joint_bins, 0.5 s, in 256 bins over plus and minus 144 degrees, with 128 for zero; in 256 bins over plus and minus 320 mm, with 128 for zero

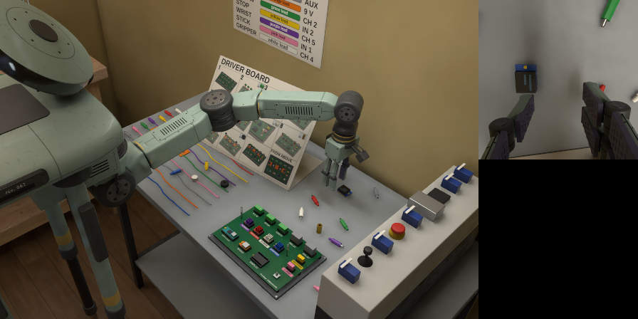R joints 1 103 86 60 80 100 30, 769 -335 78, -2 0 -100, -100 4 2, 48. Torso joints 616. Base. Camera -127 -913 995, 51 58 -63, 74 -67 0

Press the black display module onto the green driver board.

133 126 130 117 130 127 135 102 128 128 128 128
